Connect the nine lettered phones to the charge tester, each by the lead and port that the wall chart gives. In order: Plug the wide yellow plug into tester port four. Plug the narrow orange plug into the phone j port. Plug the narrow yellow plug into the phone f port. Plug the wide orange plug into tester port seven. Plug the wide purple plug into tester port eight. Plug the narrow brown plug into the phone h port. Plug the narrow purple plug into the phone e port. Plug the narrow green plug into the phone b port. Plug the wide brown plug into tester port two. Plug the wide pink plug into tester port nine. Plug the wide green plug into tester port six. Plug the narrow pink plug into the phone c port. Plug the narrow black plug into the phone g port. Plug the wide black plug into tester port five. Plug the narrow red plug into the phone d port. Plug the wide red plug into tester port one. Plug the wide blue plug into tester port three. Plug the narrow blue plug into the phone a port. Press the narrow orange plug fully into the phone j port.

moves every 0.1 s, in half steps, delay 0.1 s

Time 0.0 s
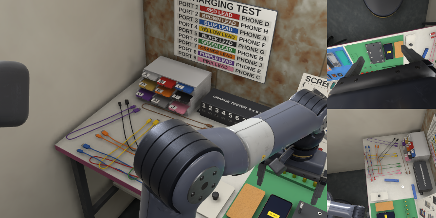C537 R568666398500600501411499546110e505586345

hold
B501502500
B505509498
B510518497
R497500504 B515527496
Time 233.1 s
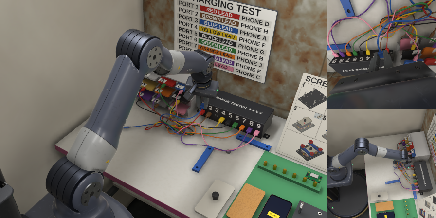C537 R538717538511596525409499542015e486615467

R543584514504530497500
R526570516503520496500
R514550516503510496500
R505524509
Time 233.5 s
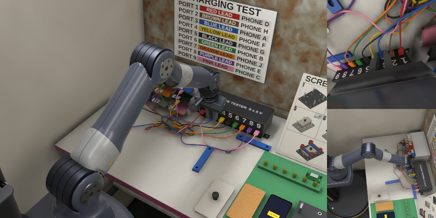C537 R545732542517595525417500556015e492626474

hold
R498498498
hold
hold
hold
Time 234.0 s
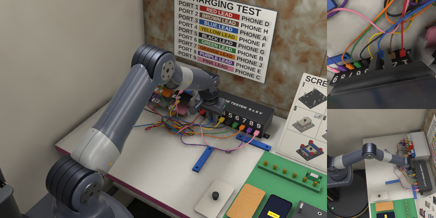C537 R545733542517595525417500556015e492626474

R502498502498500502500
R503496504
R503498506
R503498506500498500500
R505498507
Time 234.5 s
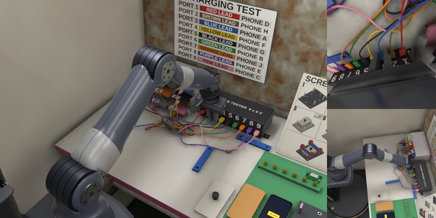C537 R546733543516596524417500556015e492628475

R507500509
R509500511
R510500513
R510500515
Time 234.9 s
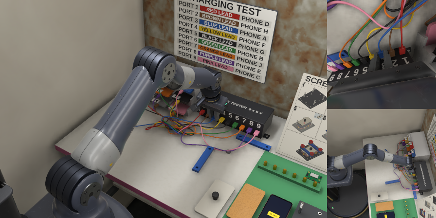C537 R546733544515596523417500556015e493630476

R512500518
hold
hold
R507500509
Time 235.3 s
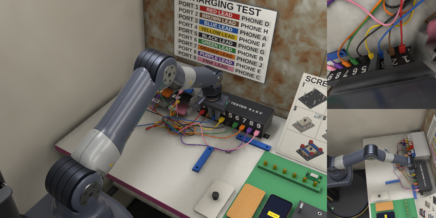C537 R547733545515596523417500556015e493631476

R503500504
R500500500
R498500498
hold
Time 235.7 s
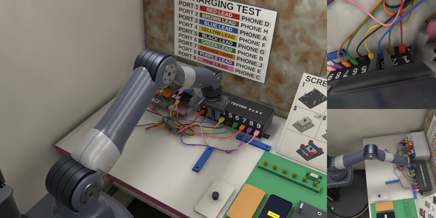C537 R547733545516596524417500556015e493630476

R498500498
hold
hold
R498500498500500500510
R498500498500500500504
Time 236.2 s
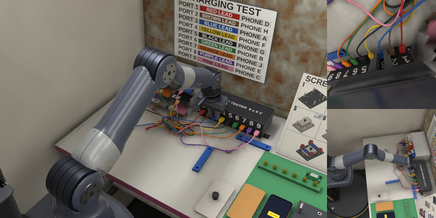C537 R547733545516596525417500556015e493629476

R498488498
R497468496
R486446496500490502500
R472426498499472506500
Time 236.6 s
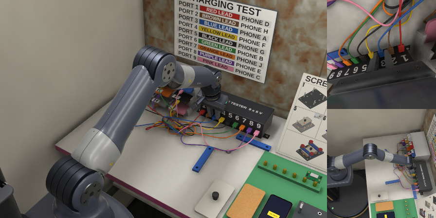C537 R546729545516596525416500555019e491626474

R454418498499456508500
R440422498499446510500
R425440500496440512500
R415464501496438512500
